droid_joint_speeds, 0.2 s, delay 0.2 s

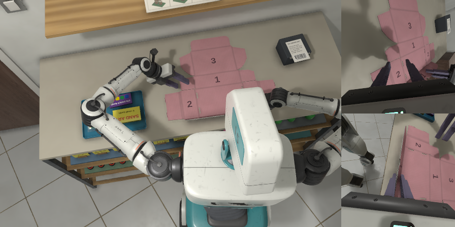R joints 73 53 -93 126 76 -51 -29, 368 -58 879, 9 52 -85, 97 16 21, 15. L joints 96 56 -113 91 129 -51 18, 507 190 910, 7 -60 -80, 1 -80 60, 55. Torso joints 375. Base. Camera -185 132 2240, 38 7 -92, 2 -100 -7

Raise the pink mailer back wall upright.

[0.00, 0.00, 0.00, 0.00, 0.00, 0.00, 0.01, 1.00, -0.05, -0.03, 0.01, -0.05, 0.02, 0.00, -0.02, 0.57, 0.000, 0.000, 0.000, 0.00]
